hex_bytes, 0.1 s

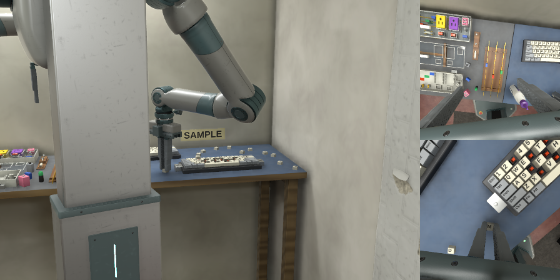R -162 509 1680, 0 100 0, 74 0 -67, 16. L -547 261 1703, 0 100 0, 89 0 46, 128. Base. Camera 1334, 0 24 97, 100 0 0

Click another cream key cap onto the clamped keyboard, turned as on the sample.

8068057928027FF7F1EC8800800800800800800000800800800
